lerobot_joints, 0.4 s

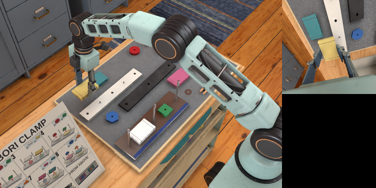R joints -9 57 -4 59 11 63 93, 679 110 97, 2 12 -99, -100 3 -1, 55. Torso joints 311. Base. Camera 0 572 1064, 40 -47 -79, -75 -66 0
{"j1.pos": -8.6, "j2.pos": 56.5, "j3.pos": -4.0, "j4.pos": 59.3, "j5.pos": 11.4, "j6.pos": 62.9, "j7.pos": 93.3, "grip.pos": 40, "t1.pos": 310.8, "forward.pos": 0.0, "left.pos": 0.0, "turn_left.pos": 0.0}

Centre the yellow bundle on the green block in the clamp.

{"j1.pos": -5.7, "j2.pos": 39.5, "j3.pos": -4.2, "j4.pos": 85.3, "j5.pos": 11.6, "j6.pos": 55.4, "j7.pos": 87.3, "grip.pos": 33, "t1.pos": 310.8, "forward.pos": 0.0, "left.pos": 0.0, "turn_left.pos": 0.0}
